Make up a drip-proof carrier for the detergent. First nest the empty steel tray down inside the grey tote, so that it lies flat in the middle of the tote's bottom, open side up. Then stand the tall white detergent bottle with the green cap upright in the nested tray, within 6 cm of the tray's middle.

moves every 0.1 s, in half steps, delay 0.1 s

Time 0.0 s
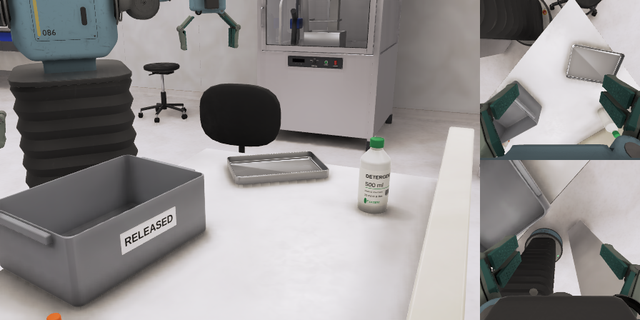C519 R375568461500600500406500466120e356529515 L480538576500600500594500535120e485462633

hold
L503500497
L518498489494494500500
L542496476489486500500
L571498465482476502500
L605504461479464505500
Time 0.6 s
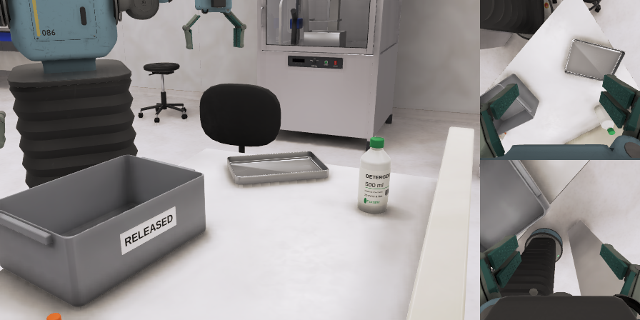C519 R375568461500600500406500466120e356529515 L486538572499600495591503540120e487465634

L630518468478450507500
L648542487481440509500
L653574514488430516500
L645612541498422523500
L614650568511420526500e518648495
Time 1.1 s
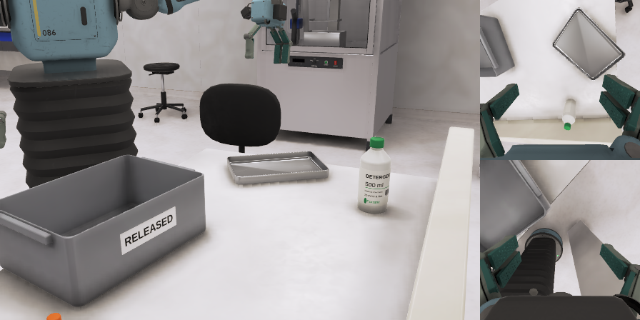C519 R376568461500600500406500466120e356529515 L524552571491597477553525581120e501500637

L571676585521424530500
L525690594528430537500
L484678591534442537500
L456658582535454535500
L447622566531466529500
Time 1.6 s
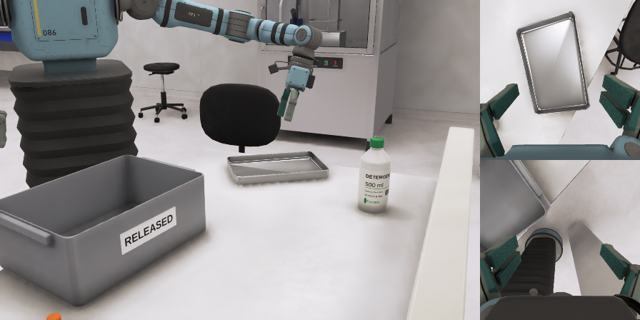C519 R376568462500600500406500466120e356529515 L531593591471594486497514599120e500529635

L456580544522478520500
L473542524515490511500
hold
L497502500503500500500
L500500500
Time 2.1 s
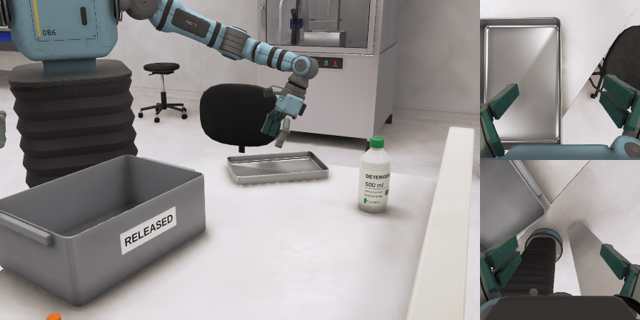C519 R376568461500600500406500466120e356529515 L523608599460591493483500599120e496541632

hold
L499504501500500500460
L499512501500500500460
L500524500500500500460
L501536499500500500460
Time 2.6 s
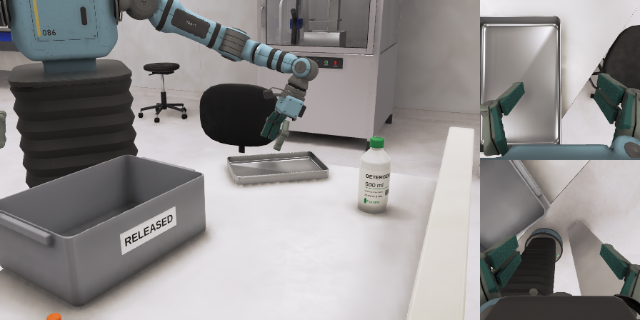C519 R376568462500600500406500466120e356529515 L523610599459591493483500599090e495543631

L500540500501500499460
L499536499500500497467
L500526500
hold
hold
